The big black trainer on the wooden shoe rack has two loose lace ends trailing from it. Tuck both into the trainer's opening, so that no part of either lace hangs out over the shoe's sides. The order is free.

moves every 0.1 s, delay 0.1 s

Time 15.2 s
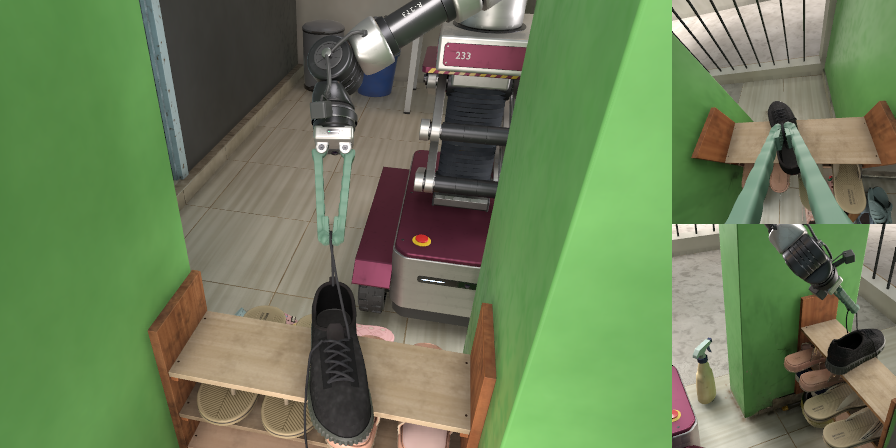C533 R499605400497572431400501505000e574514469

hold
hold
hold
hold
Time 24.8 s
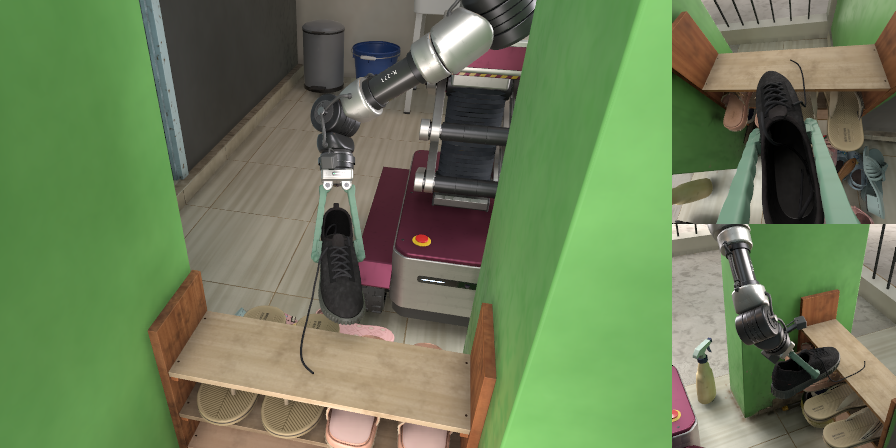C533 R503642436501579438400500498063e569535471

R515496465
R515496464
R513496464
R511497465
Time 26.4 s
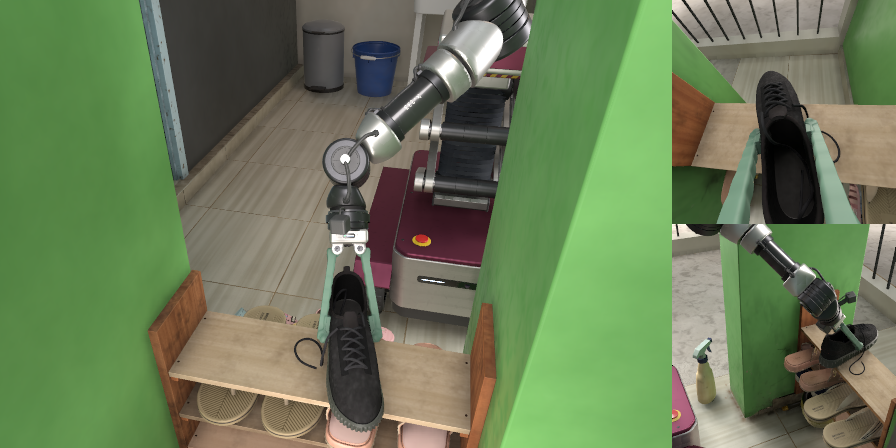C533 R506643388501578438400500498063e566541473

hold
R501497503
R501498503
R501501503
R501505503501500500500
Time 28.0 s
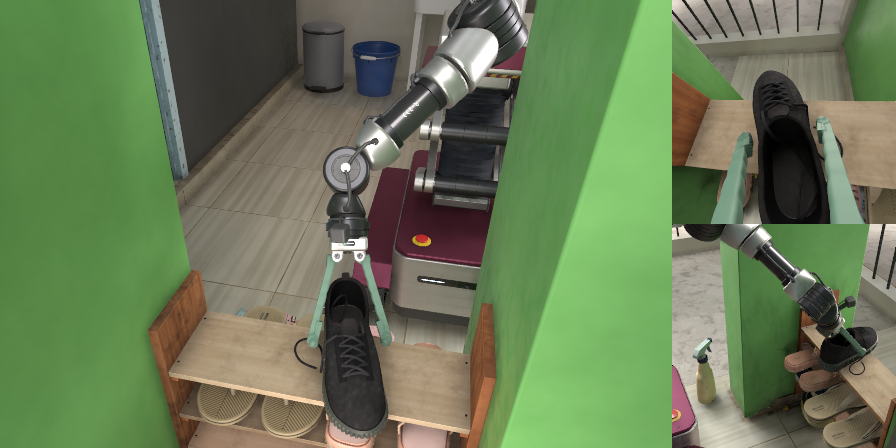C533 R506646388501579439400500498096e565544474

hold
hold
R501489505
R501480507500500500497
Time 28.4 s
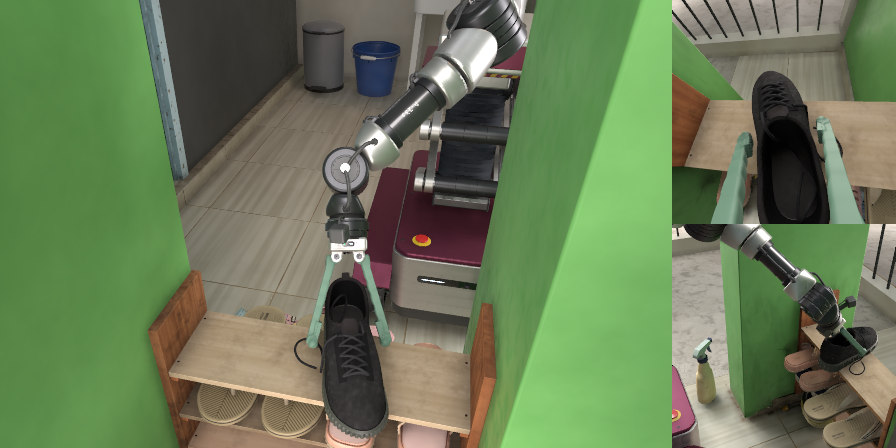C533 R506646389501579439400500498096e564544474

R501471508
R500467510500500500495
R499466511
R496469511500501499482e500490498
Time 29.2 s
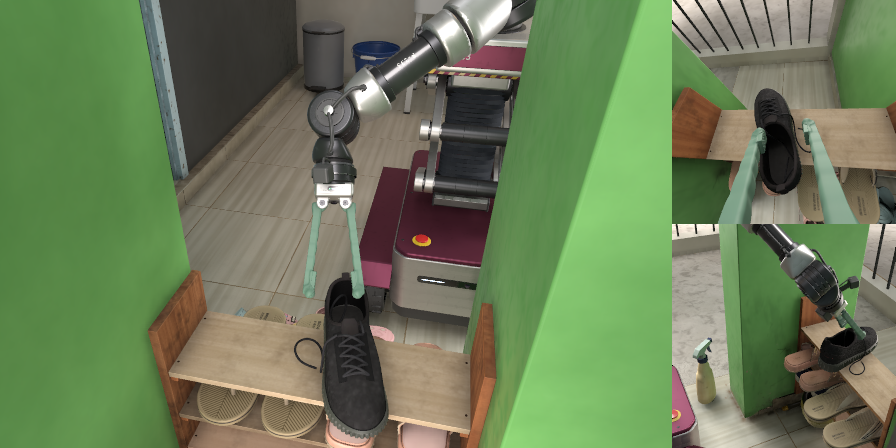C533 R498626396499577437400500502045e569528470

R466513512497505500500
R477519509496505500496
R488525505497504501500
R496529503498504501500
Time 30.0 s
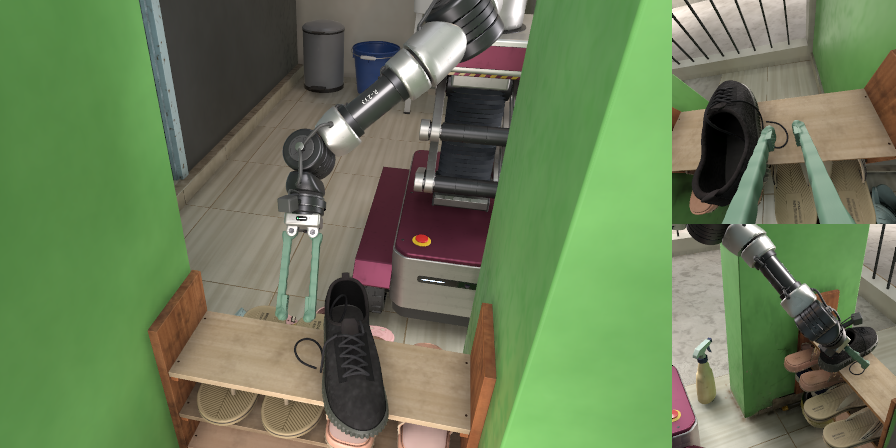C533 R485643400492573432401500512026e555543477

hold
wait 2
R501504499
R501511497501501500500
R500516496
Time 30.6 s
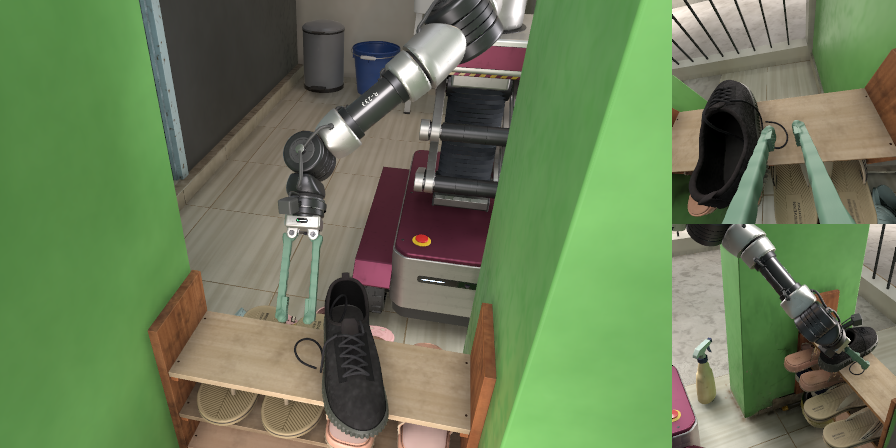C533 R485644399492573432401500512026e555544477

R500516495501500500500
R500515498
R501511500
R502507502
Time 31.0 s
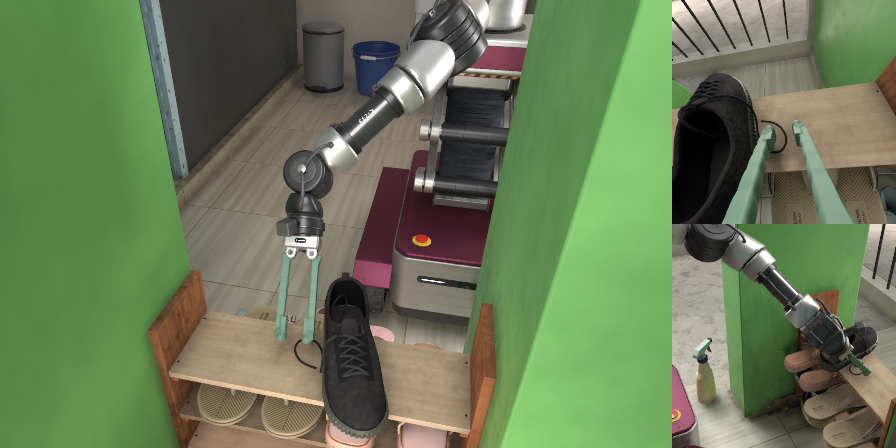C533 R484652396492574434401500513026e550553483

R502503503
R502499503
hold
R502498504500500500474
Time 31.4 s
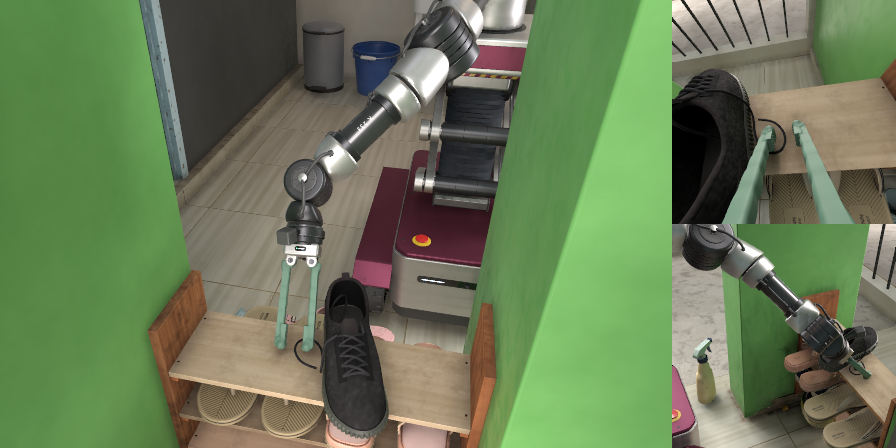C533 R484654396492574434401500513026e549555484

hold
hold
hold
hold
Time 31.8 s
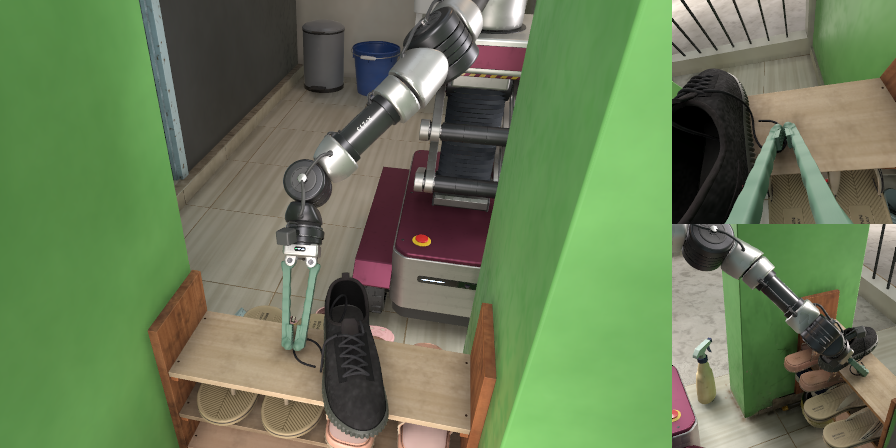C533 R484654396492574434401500513000e549555484

hold
R503491504
R503484504
R502474507500499501500
R502469512501499501500
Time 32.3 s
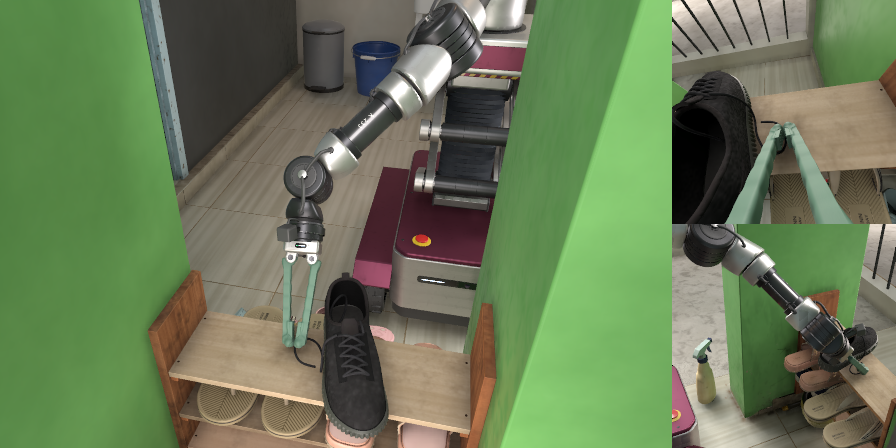C533 R484650396492574433401500513000e552549480

R501464516501498501500
R500461520502498501500
R500460523502497500500
R502458522502497500500
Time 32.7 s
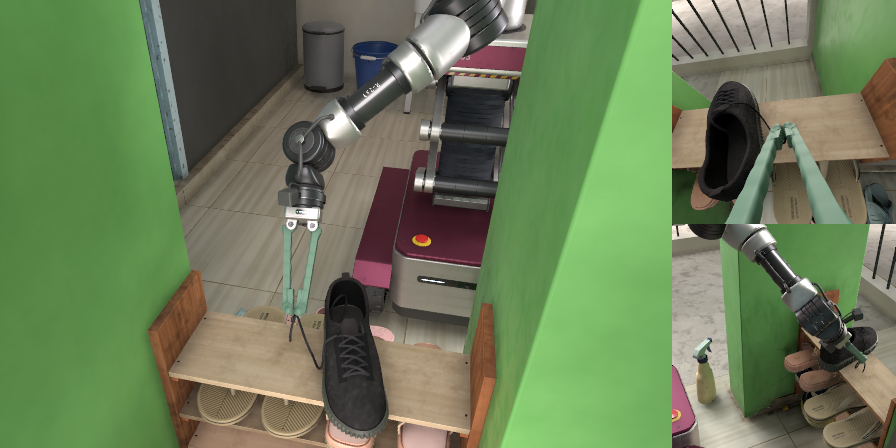C533 R484637402491575434401498511000e557538475

R506459517502497501500
R512461509502497501500e516481494
R519463500502497501500
R525465492502497501500
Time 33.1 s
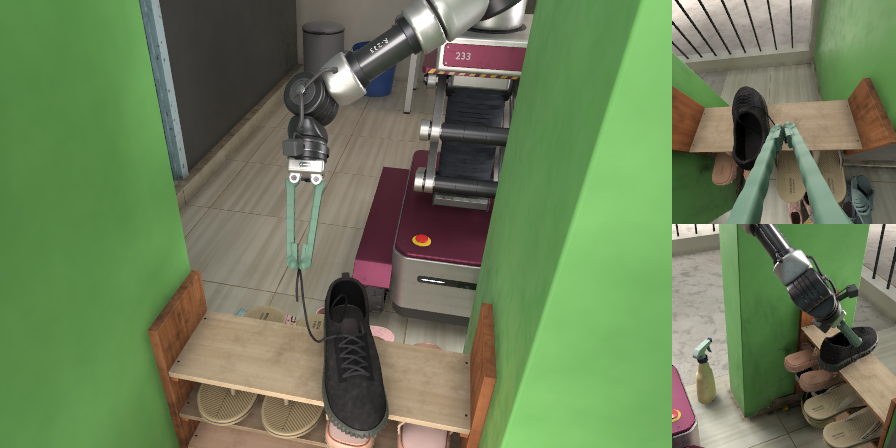C533 R488618408493576436400496506000e567521470

R528465487502497501500
R529465486502497500500
R527468487502497500500
R525470488502497501500
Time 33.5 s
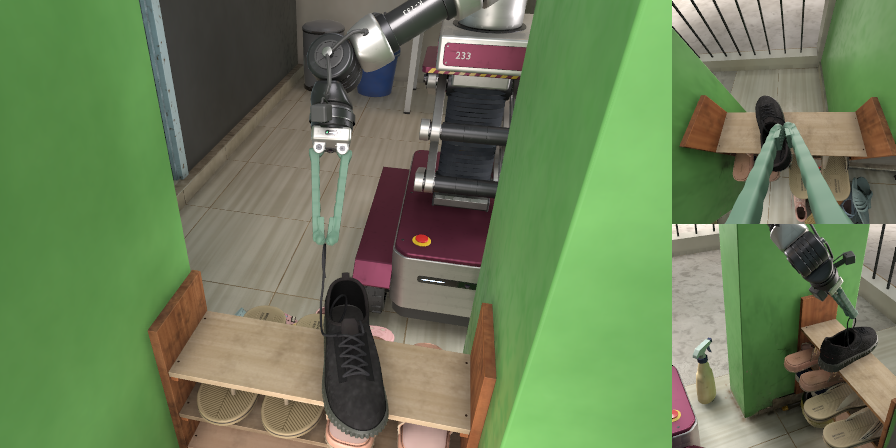C533 R498605403495578437400495502000e576512469

R519477492
R512486495501499500500
R505493498500499500500
hold
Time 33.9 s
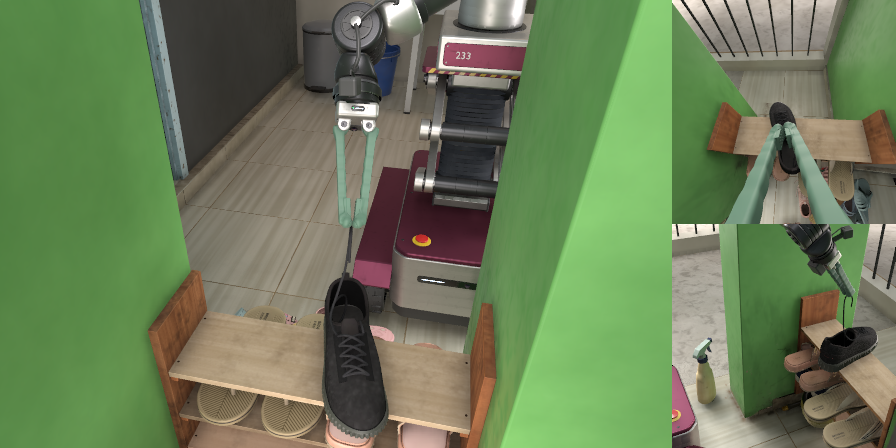C533 R507596398496579439400494499000e583504469

R501499501
hold
hold
hold
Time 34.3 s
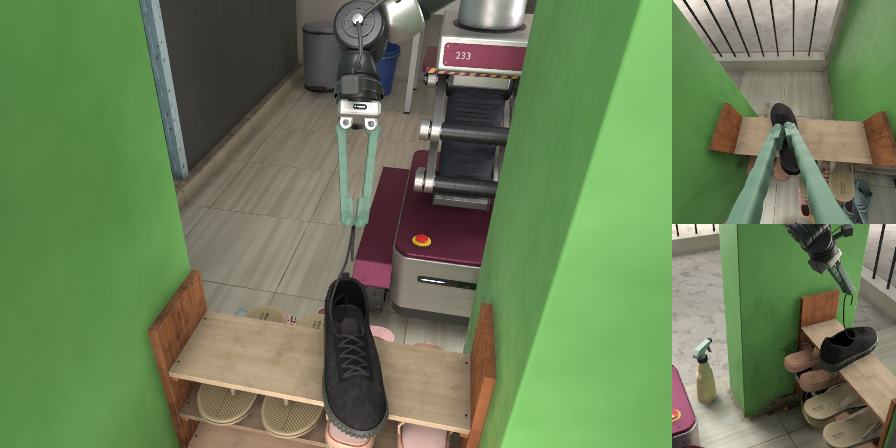C533 R507595398496579438400494499000e583504469

R500499502
hold
hold
hold
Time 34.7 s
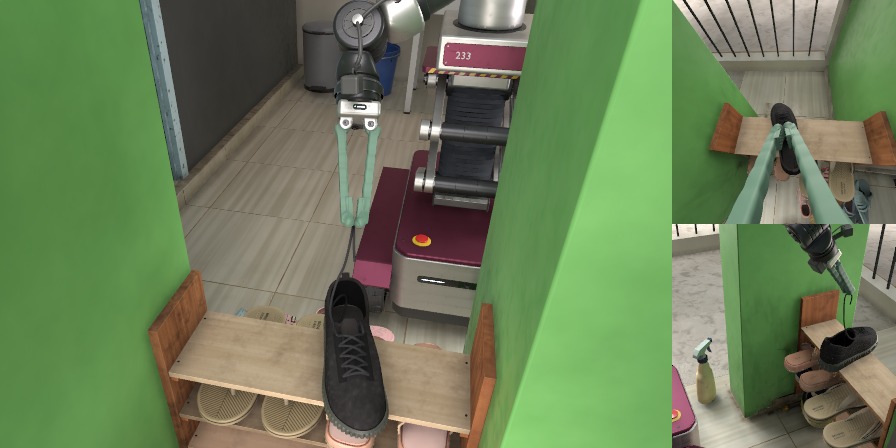C533 R507595398496579438400494499000e583504469

hold
hold
hold
hold
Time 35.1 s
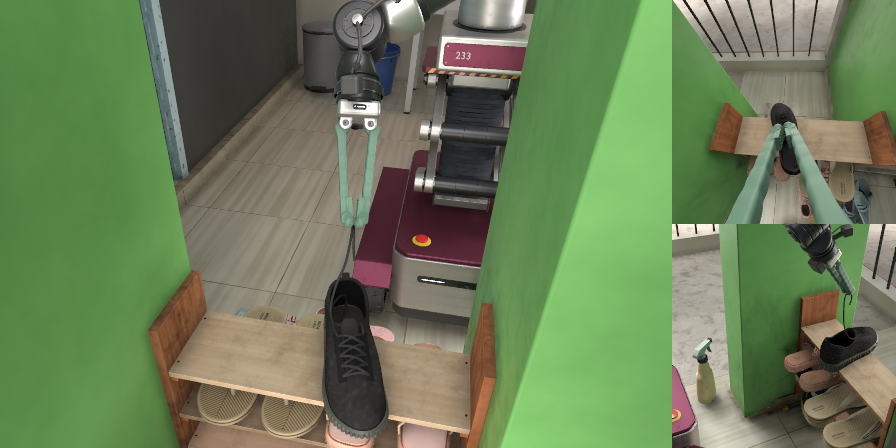C533 R507595398496579438400494499000e583504469

hold
hold
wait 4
R504496502
R507493502
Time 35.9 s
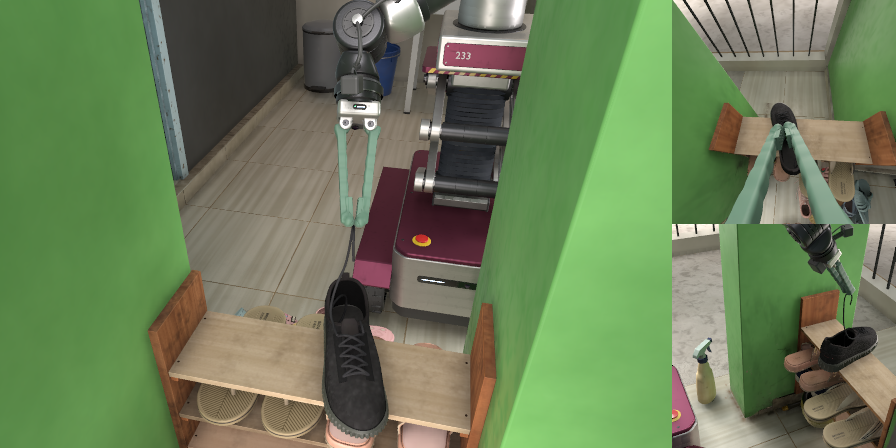C533 R507595398496579438400494499000e584504469

R508492502
R508495501
R506505500e498517497
R505516498e494526496
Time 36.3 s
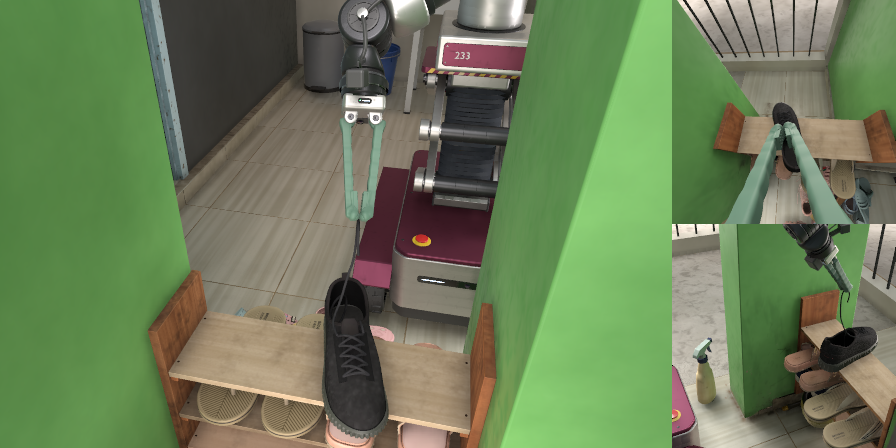C533 R508593399496578438400494500000e586502469

R504532500
R501502499
hold
R500501499500500500500
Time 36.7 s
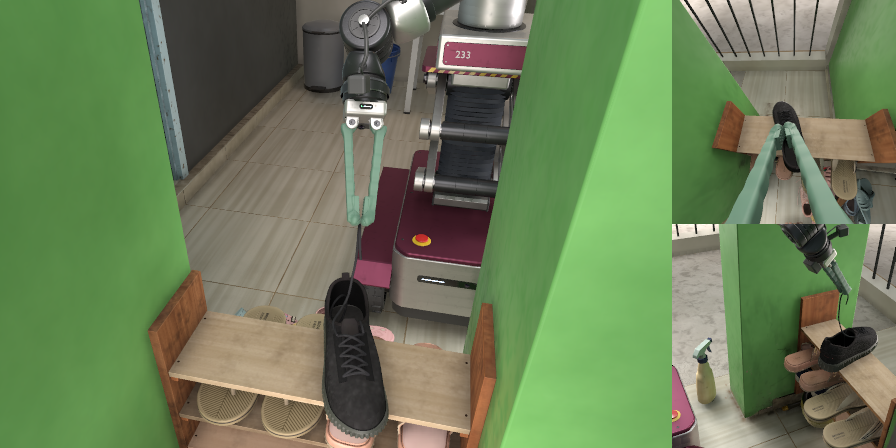C533 R509596399496578438400494499000e586505468

R501501498
hold
R501501500
Re491504500
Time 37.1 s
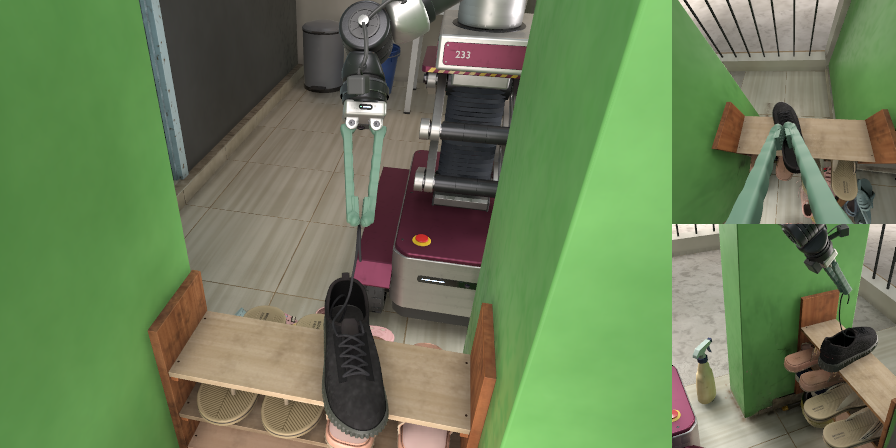C533 R509596399496578438400494500000e586505468

Re486498501
Re486495502
hold
R502501497e484497502
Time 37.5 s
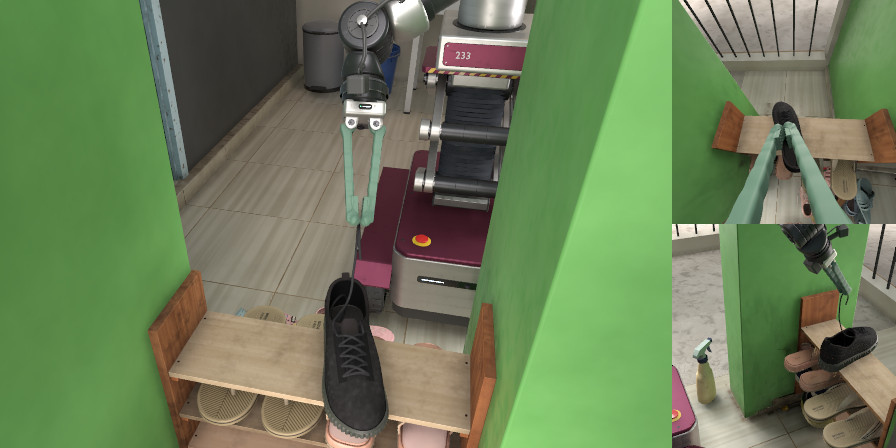C533 R509596399496578438400494500000e585503469

hold
hold
R501499502500500500500
hold
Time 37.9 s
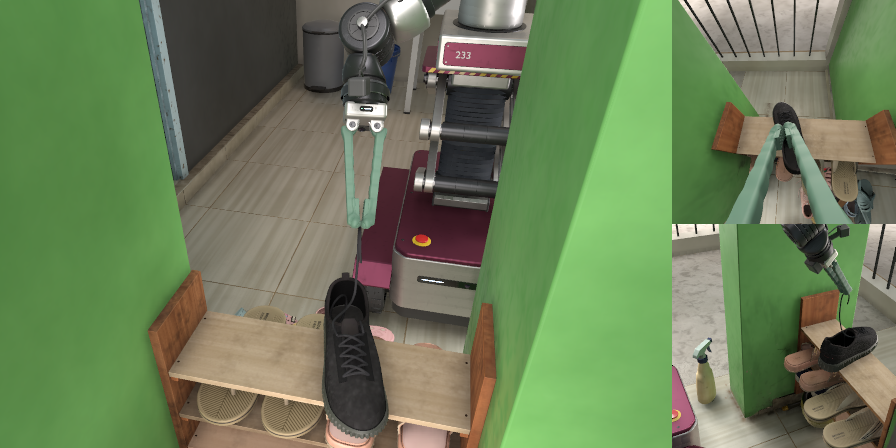C533 R509596398496578438400494500000e582499470

hold
hold
hold
hold
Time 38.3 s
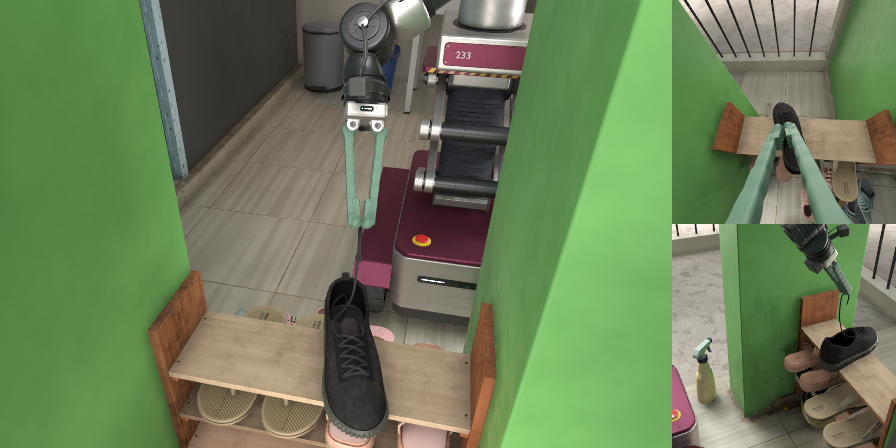C533 R509596398496578438400494500000e583499470

hold
hold
hold
hold
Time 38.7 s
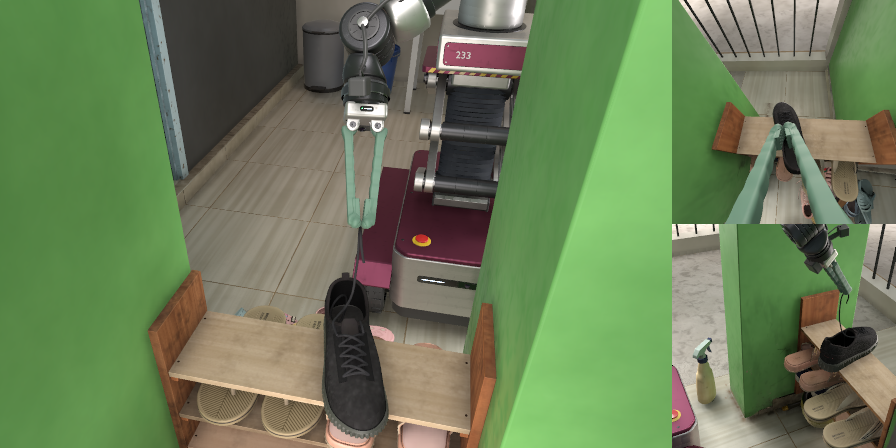C533 R509596398496578438400494500000e583499470

hold
hold
hold
hold
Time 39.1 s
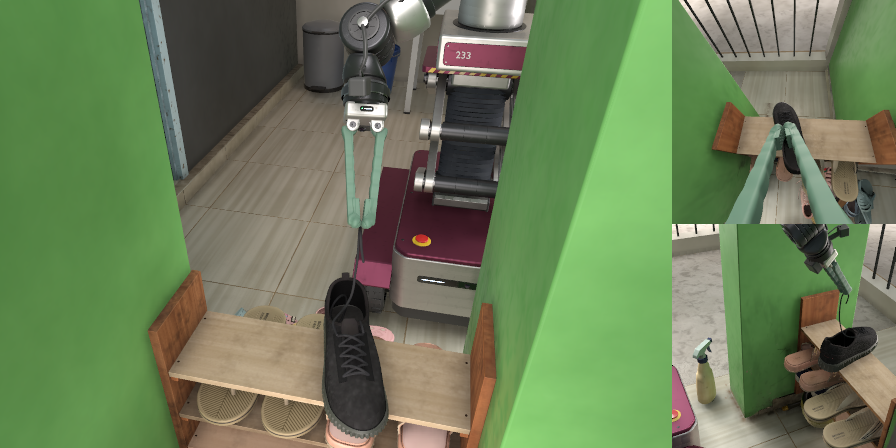C533 R509596398496578438400494500000e583499470

hold
hold
hold
Re488502501
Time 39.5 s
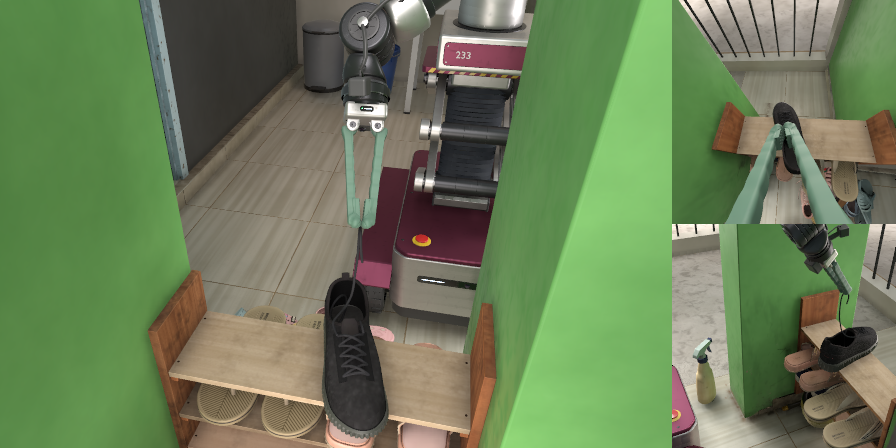C533 R509596398496578438400494500000e583499470

Re480493504
Re477490506
R501499502e476492506
Re475493507
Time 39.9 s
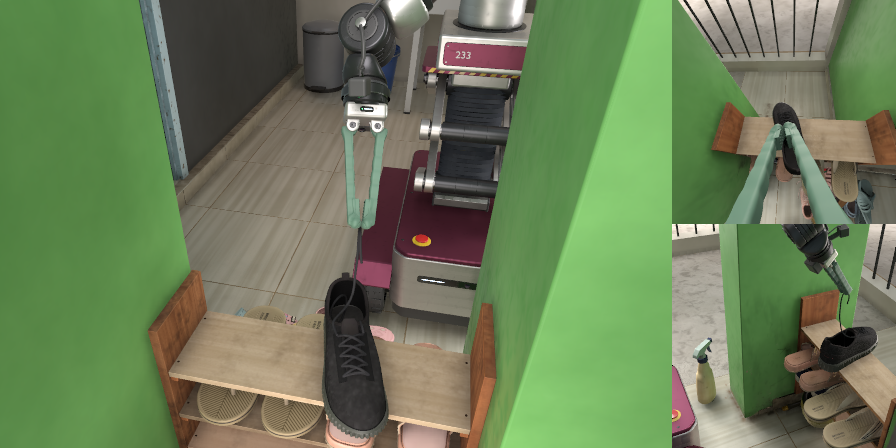C533 R509596398495578438400494500000e577493472

Re475495507
Re475497507
R502498501e481502504
hold
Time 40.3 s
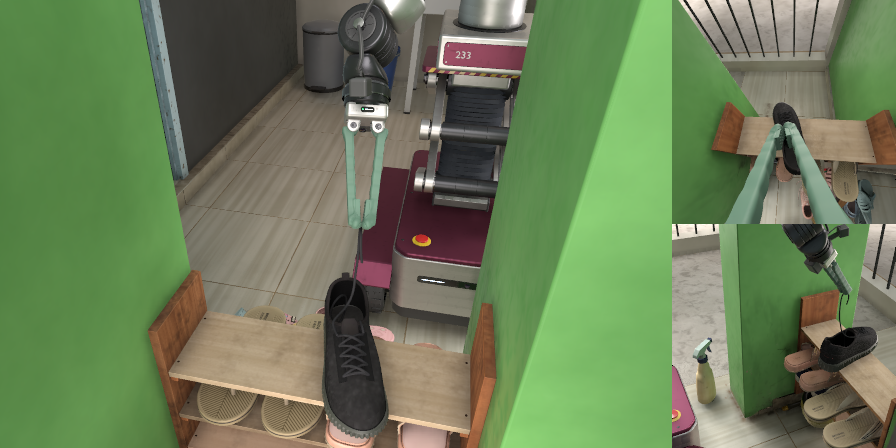C533 R509596398495578438400494500000e568485477

hold
hold
hold
hold
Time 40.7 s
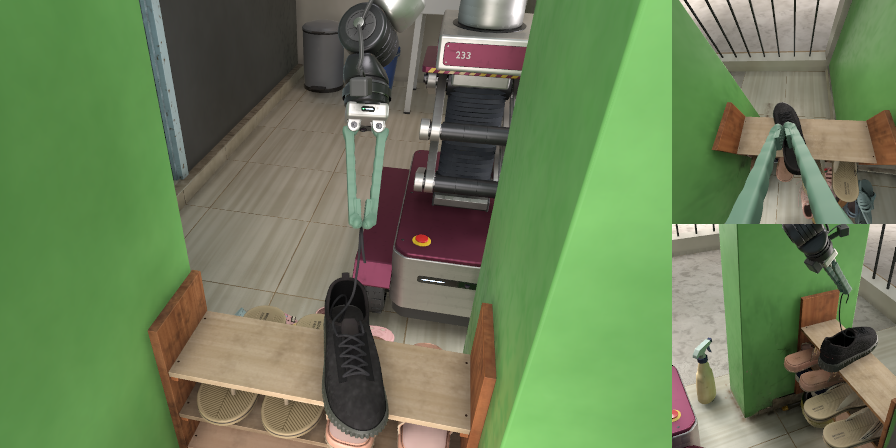C533 R509596398495578438400494500000e566483478

hold
hold
hold
hold
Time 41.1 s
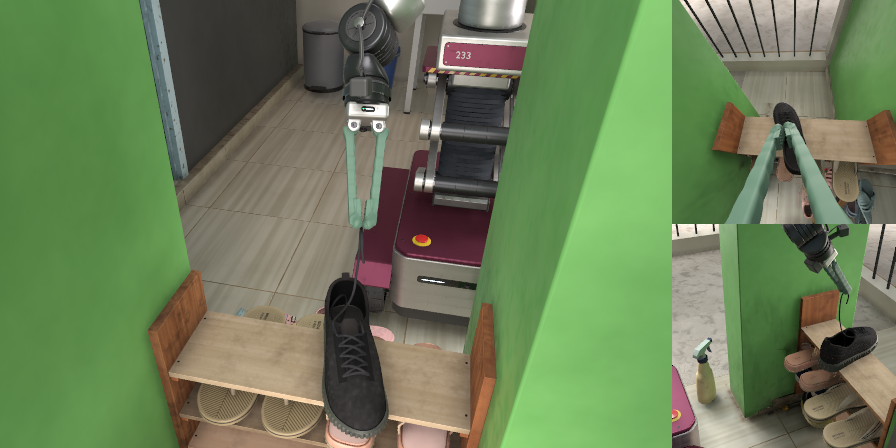C533 R509596398495578438400494500000e566483478

hold
R500500502
R498507502500499496500
R495515502501499492500
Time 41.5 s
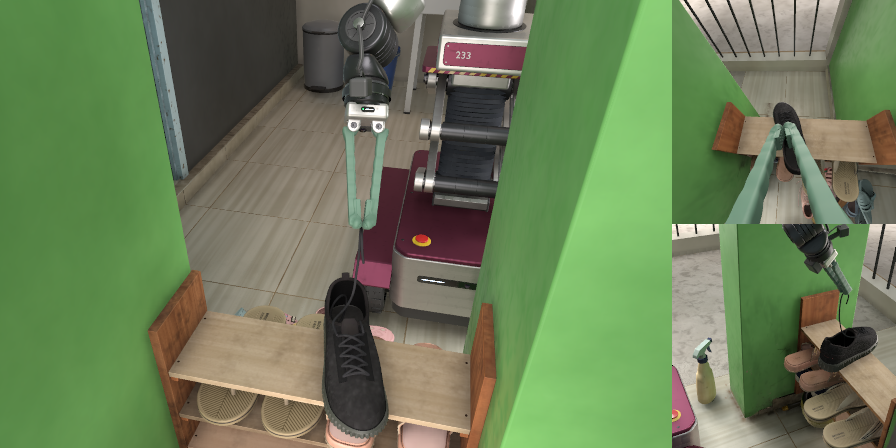C533 R509597398497578438400496499000e565485478

R493524502501499490500
R494529502500499490500
R496533502500499493500
R498532502500500496500
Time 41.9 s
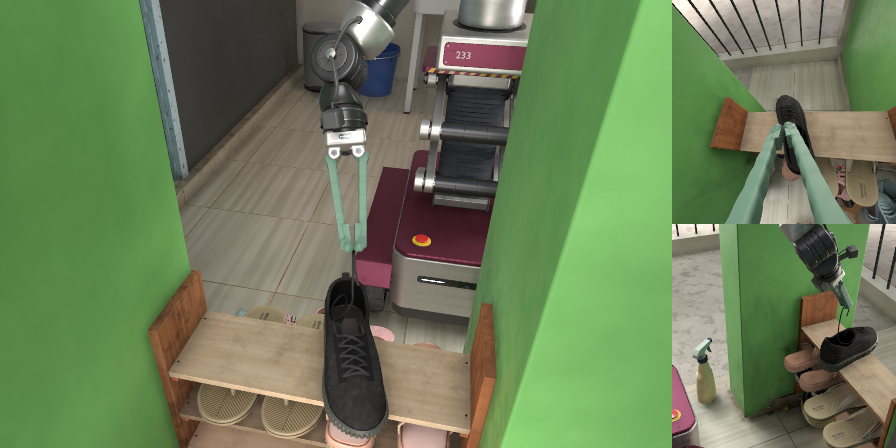C533 R506608398508579439400509498000e557494478

R501533502
R500533502
R500531502
R501527501
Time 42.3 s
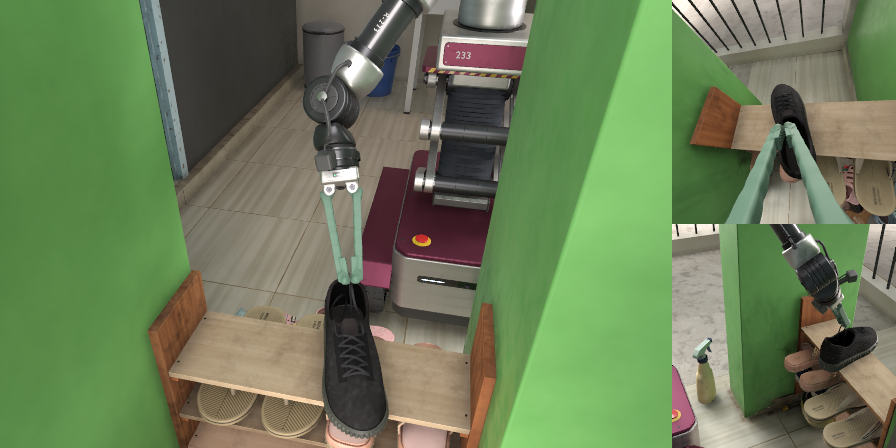C533 R506625398510579439401511498000e551510477

R501523502
R501520502
R501513502
R501507502500500500515
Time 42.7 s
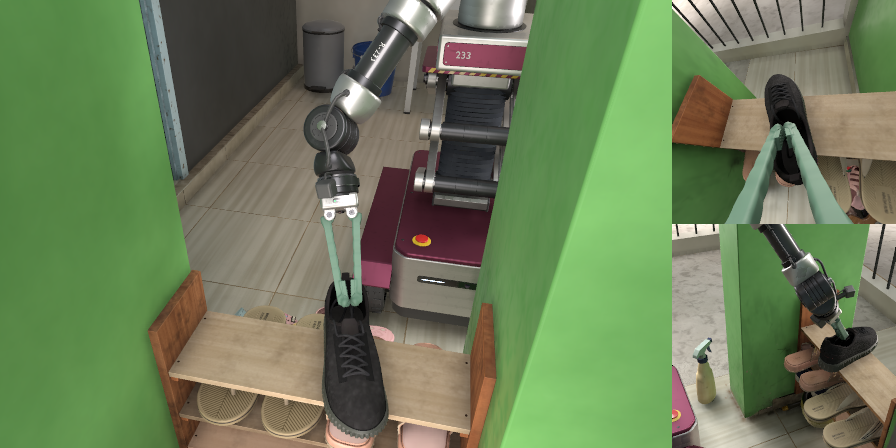C533 R506634398510579439401511498000e549518477

R500503503
hold
hold
hold
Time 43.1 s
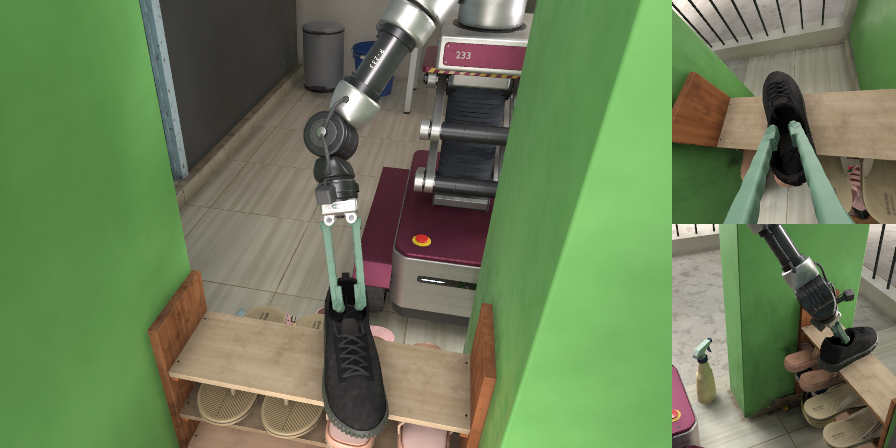C533 R506635398510579439401511498015e549519477

hold
hold
hold
R501490504
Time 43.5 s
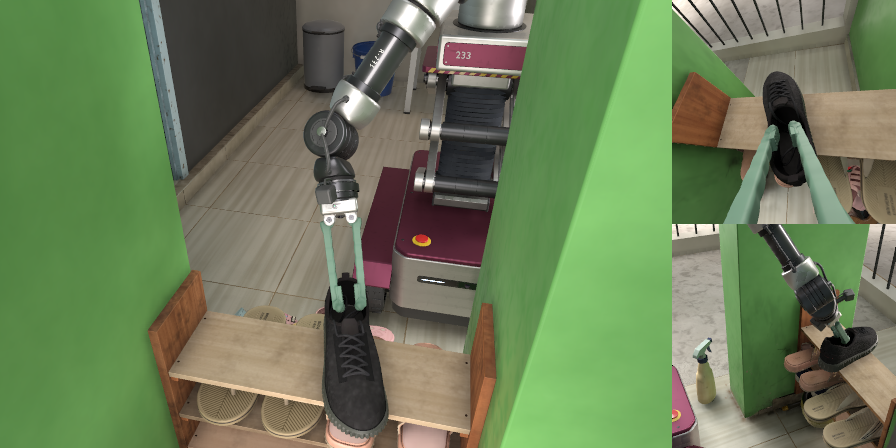C533 R506635398510579439401511498015e549519477

R501481506499500500503
R499473510
R497470514500500500519
R494469523
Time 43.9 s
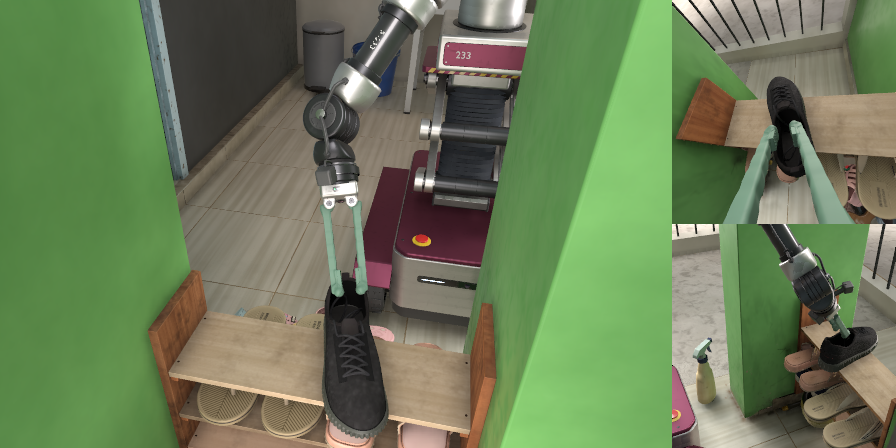C533 R505625402509578439401511498032e550508477

R492472532500500500531
R489476539
R488477543500500500536
R487478544
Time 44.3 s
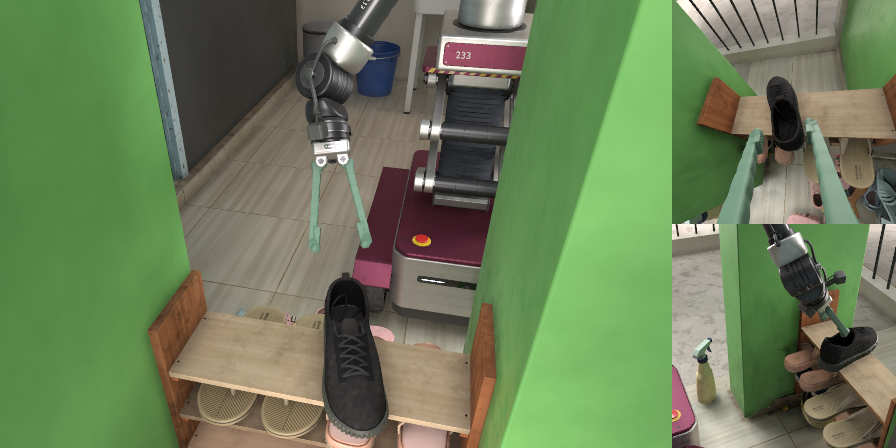C533 R501614417508578438400510499077e548494482

R487480541501500499519
R491485532501499499500
R494490522
R498495511
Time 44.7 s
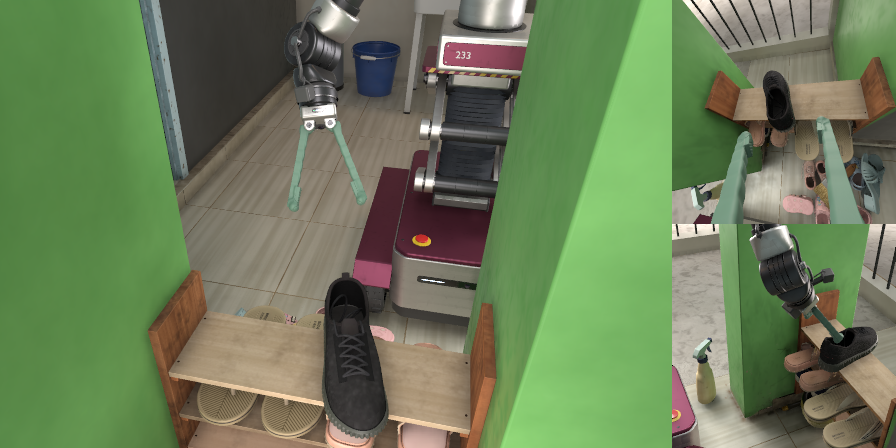C533 R497608430509578439401510499096e545487486

hold
hold
hold
hold
